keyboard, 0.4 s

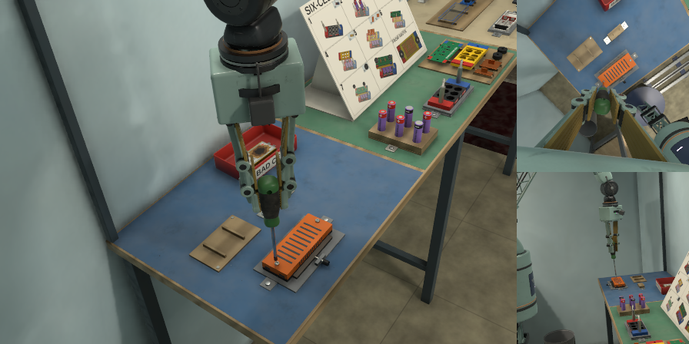R -31 568 641, 1 100 -1, 99 -1 10, 30. Base. Camera 771, -5 63 77, 100 8 0

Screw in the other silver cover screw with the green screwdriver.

> d3 q35 x30
